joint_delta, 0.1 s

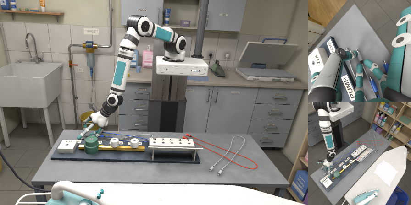R joints 43 64 98 67 -25 158, 440 -484 23, 6 -58 -81, 4 81 -58, 25, tips 0 -21 147, 113 -37 129, 12 17 146, -12 17 146, -112 -37 129. Torso joints 892. Base. Camera 1527 -186 706, -91 5 -40, 3 100 6

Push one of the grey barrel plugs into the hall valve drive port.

R499516488492453511501t500500500i500500499m500500500r500500500l500500499 B500500500
